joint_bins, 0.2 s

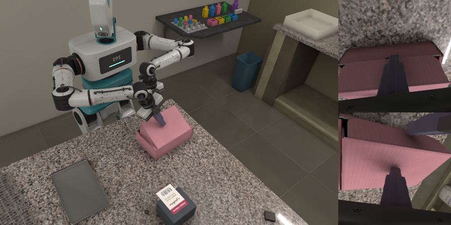R joints 101 30 -94 90 105 -66 58, 527 -18 131, 15 42 -89, -6 91 42, 0. L joints 100 18 -90 107 84 -90 89, 439 20 101, 27 0 -96, 1 100 1, 0. Torso joints 333. Base. Camera 1174 -690 1044, -50 55 -67, 70 71 6

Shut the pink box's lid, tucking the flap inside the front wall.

126 129 127 130 126 130 129 0 126 128 127 128 126 129 129 0 128 128 128 128
